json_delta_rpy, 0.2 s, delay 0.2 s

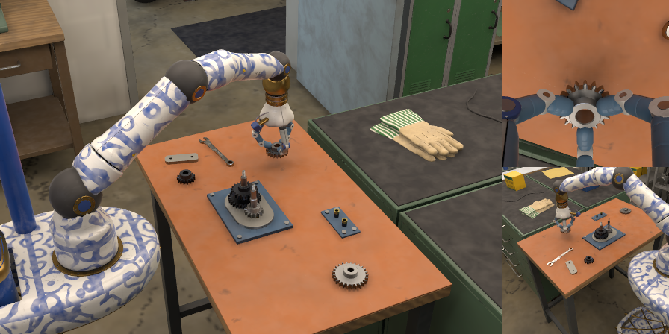R 627 199 55, 1 0 -100, 3 100 0, 27, tips 0 -22 132, 19 10 132, -18 10 131. Base. Camera -28 -1233 1078, 31 76 -57, 92 -39 -2

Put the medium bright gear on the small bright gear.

{"arm": {"position": {"x": -17.8, "y": -23.7, "z": 26.5}, "rotation": {"roll": 0.1, "pitch": -0.2, "yaw": 0.5}, "grip": 0.08}}
